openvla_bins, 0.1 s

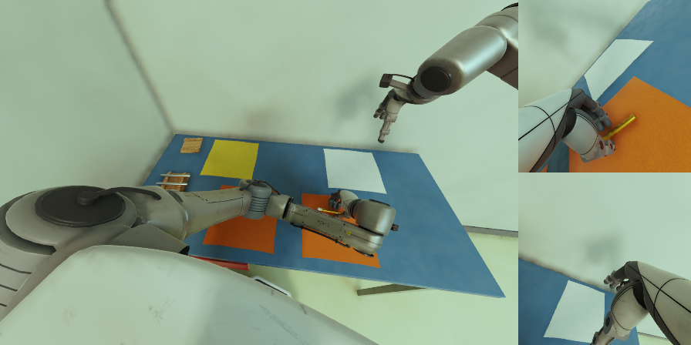R 366 -143 523, 0 61 79, 41 -72 56, 104, tips 9 -10 133, 25 112 135, 7 113 135, -11 113 131. L 312 153 689, -16 58 80, -18 78 -60, 24, tips 15 -30 134, 25 -70 135, 7 -70 135, -11 -71 131. Base. Head 24 52. Camera 791, 0 -61 -79

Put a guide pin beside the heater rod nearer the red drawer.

128 128 128 128 128 128 255 128 128 128 128 128 128 128 128 128 128 128 128 128 127 128 128 128 128 58 128 128 128 128 128 128 128 128 128 128 128 128 128 128 128 128 128
